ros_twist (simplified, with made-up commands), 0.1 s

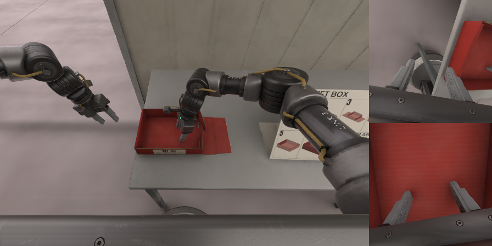R 511 20 817, -5 25 -97, 98 19 0, 72. L 509 314 917, 0 -27 -96, -1 -96 27, 58. Base. Head 0 55. Camera 119 0 1445, 58 0 -82, 0 -100 0

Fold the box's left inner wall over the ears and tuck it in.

right_twist: {linear: {x: 0.000, y: 0.014, z: -0.001}, angular: {x: -0.04, y: -0.02, z: 0.65}}
right_gripper: {position: 0.072}
left_twist: {linear: {x: -0.003, y: 0.087, z: -0.013}, angular: {x: -0.20, y: -0.01, z: 0.00}}
left_gripper: {position: 0.058}
cmd_vel: {linear: {x: 0.000, y: 0.000}, angular: {z: 0.00}}
head: {pan: 0.00, tilt: 0.00}
